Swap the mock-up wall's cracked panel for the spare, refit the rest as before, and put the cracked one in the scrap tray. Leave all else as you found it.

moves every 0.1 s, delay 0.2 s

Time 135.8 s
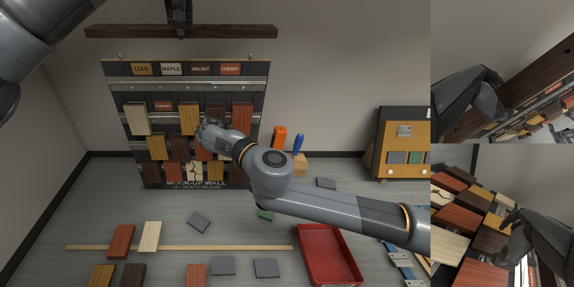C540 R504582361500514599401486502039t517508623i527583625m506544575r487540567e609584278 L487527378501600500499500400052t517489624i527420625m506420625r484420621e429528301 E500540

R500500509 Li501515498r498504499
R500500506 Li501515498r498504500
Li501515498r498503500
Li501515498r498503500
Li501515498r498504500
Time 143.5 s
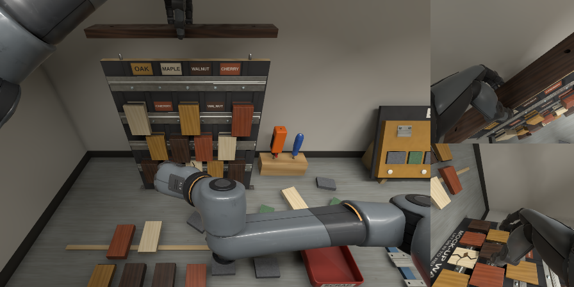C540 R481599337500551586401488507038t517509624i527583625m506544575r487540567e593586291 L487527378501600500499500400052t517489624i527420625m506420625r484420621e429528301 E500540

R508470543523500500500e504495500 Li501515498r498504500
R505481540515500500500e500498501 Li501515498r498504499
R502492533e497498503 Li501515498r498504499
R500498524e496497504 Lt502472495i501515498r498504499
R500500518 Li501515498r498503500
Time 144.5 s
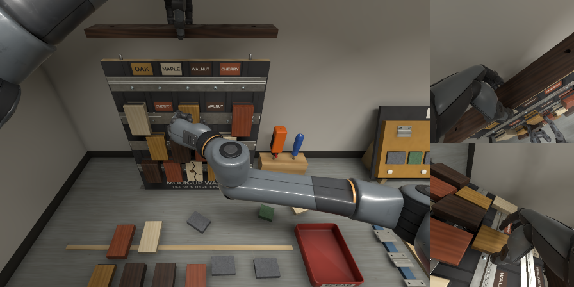C540 R486582368500514599401487502038t517509624i527583625m506544575r487540567e594581293 L487527378501600500499500400052t516489624i527420625m506420625r484419621e429528301 E500540

R500499501 Li501515498r498504499
Li501515498r498504499
R500499499501500500500 Li501515498r498504500
Li501515498r498503500
Li501515498r498503500
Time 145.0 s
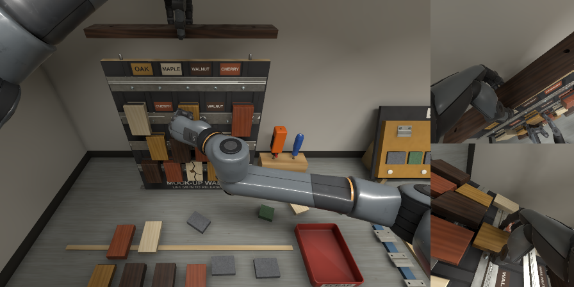C540 R486582370500514599401486502038t517509624i527583625m506544575r487540567e593581293 L487527378501600500499500400052t517489624i527420625m506420625r484420621e429528301 E500540

Li501515498r498504500
Li501515498r498504500
Li501515498r498504499
Lt501472495i501515498r498504499
Li501515498r498503499
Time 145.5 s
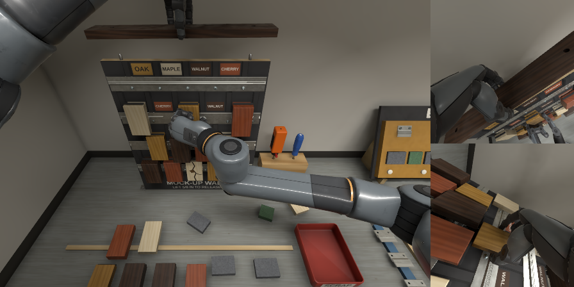C540 R486582370500514599401487502038t517509624i527583625m506544575r487540567e593582293 L487527378501600500499500400052t517489624i527420625m506420625r484420621e429528301 E500540

Li501515498r498503500
Li501515498r498503500
Li501515498r498503500
Rt500503500i500495500 Li501515498r498504500
Li501515498r498504500
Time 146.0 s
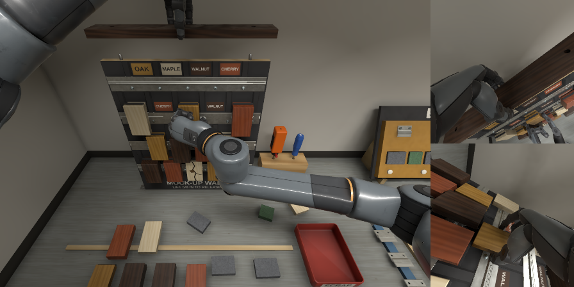C540 R486582370500514599401486502038t517509624i527583625m506544575r487540567e593582293 L487527378501600500499500400052t517489624i527420625m506420625r484420621e429528301 E500540

Rt500503500i499495500 Li501515498r498504500
Rt500501500i500498500 Li501515498r498504499
Rt500509499i499491499m500500498r500500498 Li501515498r498504499
Rt501517498i499484497m500500497r500500497 Li501515498r498504500
R500498500t501519498i498481497m500500497r500500497 Lt502472495i501515498r497503500
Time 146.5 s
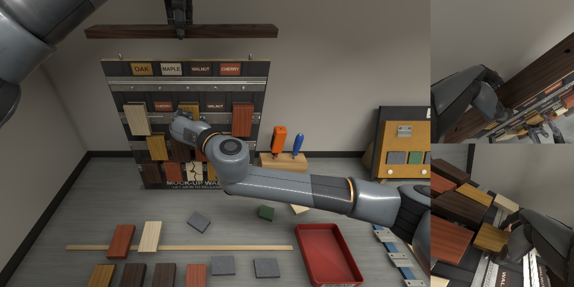C540 R486582370500514599401486502035t517510624i527579625m506544575r487540566e593582293 L487527378501600500499500400052t517489624i527420625m506420625r484420621e429528301 E500540

R500494499t502521497i498479496m500500497r500500497 Li501515498r497503500
R500489499m500500497r500500497 Li501515498r497504499
R500487500m500500497r500500497 Li501515498r497504500
R500489499m500500497r500500497 Li501515498r497504500
R500492499 Li501515498r497503500
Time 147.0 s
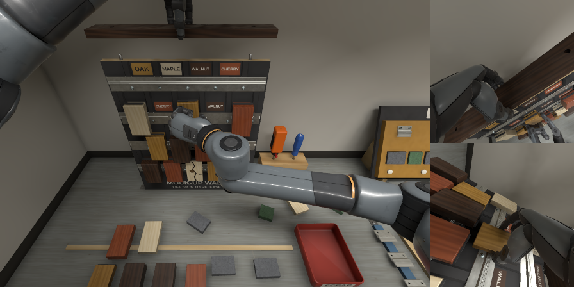C540 R486579370500514599401486502032t515512623i526578625m506544570r487540561e593580293 L487527378501600500499500400052t517489624i527420625m506420625r484420621e429528301 E500540

R500495495t504521497m500500497r500501498 Li501515498r497504499
R501497483 Li501515498r497504499
R503502470497500500500e510497495 Lt503473495i501515498r497504500
R508510461492500500500m500501498r500501498e515496492 Li501515498r497503500
R516521460485500500500e521495487 Li501515498r497503500
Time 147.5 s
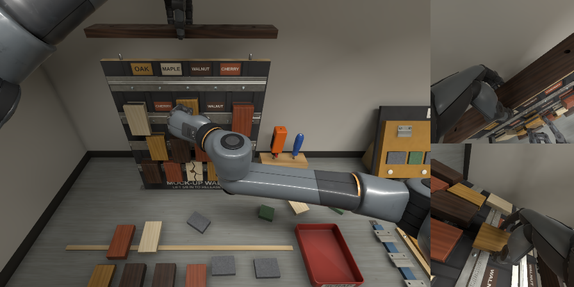C540 R486577365500514599401486502032t516512623i526578625m506544565r487541558e594578293 L487527378501600500499500400052t517489624i527420625m506420625r484420621e429528301 E500540

R525535469477500500500e526492483 Li501515498r497503500
R530546479471500500500e528487481 Li501515498r497503500
R532550483468501500500 Li501515498r497503500
R533550484467501500500 Li501515498r497504500
R532550484468500500500 Li501515498r497504500
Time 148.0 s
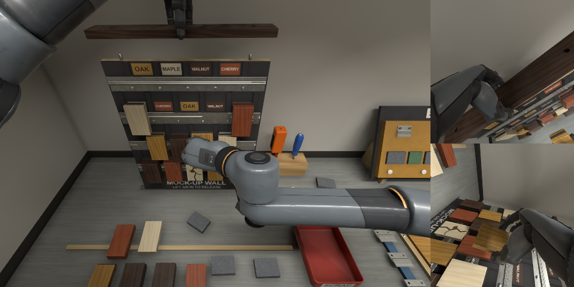C540 R497595348500551586401488507033t516512623i526578625m506545564r487542556e606574286 L487527378501600500499500400052t517489624i527420625m506420625r484420621e429528301 E500540

R532550484468500500500 Li501515498r497504499
R532551484468500500500 Lt502472495i501515498r497504499
R532550485468500500500 Li501515498r497503499
R530548487470500500500 Li501515498r497503500
R529546488471500500500 Li501515498r497503500
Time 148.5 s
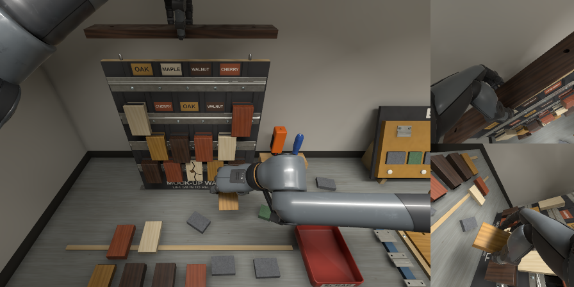C540 R515625338500591542401494513033t516512623i526578625m506545564r487542556e617563278 L487527378501600500499500400052t517489624i527420625m506420625r484420621e429528301 E500540

R528547488472501499500 Lt501473495i501515498r497503500
R525548487474500499500 Li501515498r497503500
R517545489481500500500 Li501515498r497503500
R509539493489500501500 Li501515498r497503500
R504530497495500500500e492516506 Li501515498r497504500
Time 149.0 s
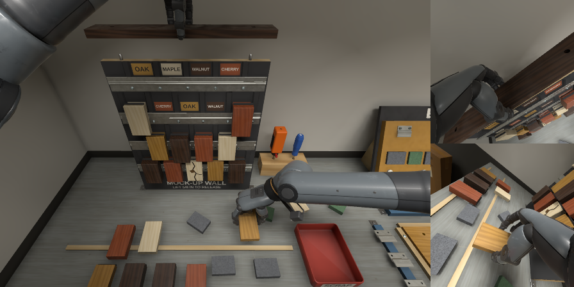C540 R530652330500600493401501515032t516512623i526578625m506545564r487542556e614559281 L487527378501600500499500400052t517489624i527420625m506420625r484420621e429528301 E500540

R501520499t505521498r500501500 Li501515498r497504500
R500512499 Li501515498r497504500
R499508499 Li501515498r497504499
R500504499 Li501515498r497504499
Li501515498r497504500
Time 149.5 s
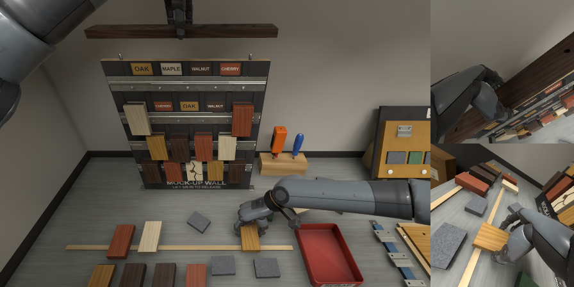C540 R532665329499599487401501515033t517512624i526578625m506545564r486543556e610568284 L487527378501600500499500400052t517489624i527420625m506420625r484420621e429528301 E500540

Li501515498r497503500
Li501515498m499510498r497503500
Rt502516498i499485497 Li501515498r497504500
Rt501505500i500495500 Li501515498r497504500
Rt500499500i500501500 Li501515498r497504500
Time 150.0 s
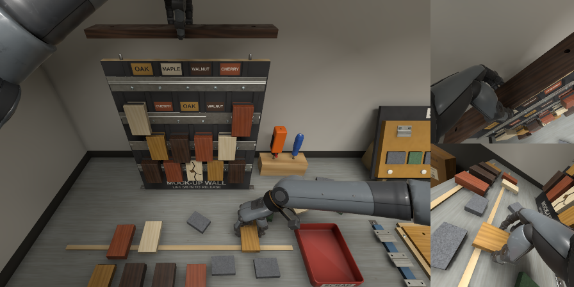C540 R532665329499599487401501515033t517512624i526578625m506545564r486543556e610568284 L487527378501600500499500400052t517489624i527420625m506420625r484420621e429528301 E500540

R500501499t500499500i500501500 Li501515498r497504499
Rt500498500i500501500 Li501515498r497504499
R500498500t500498500i500502500 Li501515498r497504499
R500496500t500497500i500503500 Li501515498r497503500
R500487500t500498500 Li501515498r497503500
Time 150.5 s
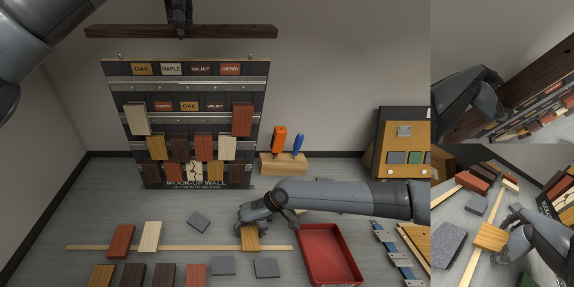C540 R532665329499599487401501515037t517509624i527580625m506545564r486543556e610568284 L487527378501600500499500400052t517489624i527420625m506420625r484420621e429528301 E500540

R499476500501500500500t500501500i500502500m500499505r500498504 Li501515498r497503500
R492467502507500500500m500499507r500499505 Li501515498r497503500
R485463504513500500500m500499507r500499505e505474498 Li501515498r497503500
R479468505517500499500m500500506r500499506e502476500 Li501515498r497504500
R475475505520500500500e502493498 Li501515498r497504500
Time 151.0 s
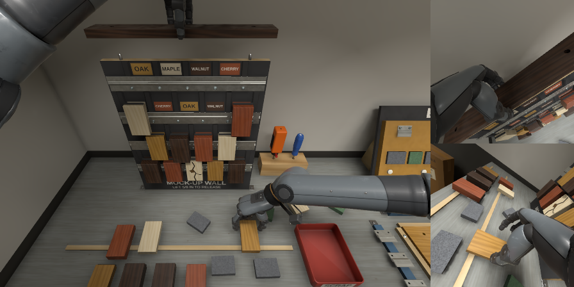C540 R529654330499600494401500515038t517508624i527583625m506544569r487541560e612563283 L487527378501600500499500400052t517489624i527420625m506420625r484420621e429528301 E500540

R472479504521499501500r500499504e505518492 Li501515498r497504500
R469478505524499501500m500500501e505542487 Li501515498r497504500
R467474508528500501500r500500501e500553486 Li501515498r497504499
R465471510530501500500m500500501e492554490 Li501515498r497504499
R462470512532501500500e483551496 Lt502472495i501515498r497504500
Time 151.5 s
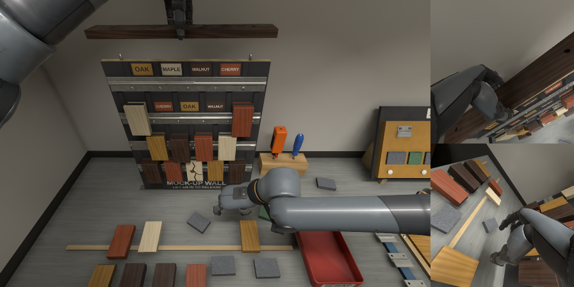C540 R514640335500594533401495513038t517509624i527583625m506543574r487540567e615565280 L487527378501600500499500400052t517489624i527420625m506420625r484420621e429528301 E500540

R460470512534500500500 Li501515498r497503500
R459471512535500500500 Li501515498r497503500
R460471513534500500500 Li501515498r497504500
R461472513534500500500 Li501515498r497504500
R463474517532500500500e462528504 Li501515498r497504500
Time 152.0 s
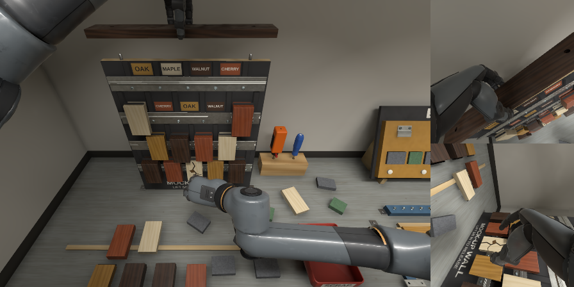C540 R493622342500559581401489508038t517509624i527583625m506544575r487540567e605592278 L487527378501600500499500400052t517489624i527420625m506420625r484420621e429528301 E500540

R466477525529500500500e463518508 Li501515498r497504499
R475484530521500500500e471509509 Li501515498r497504499
R489494529e484501508 Li501515498r497504499
R498499525503500500500e493497507 Li501515498r497503500
R501499519 Li501515498r497503500
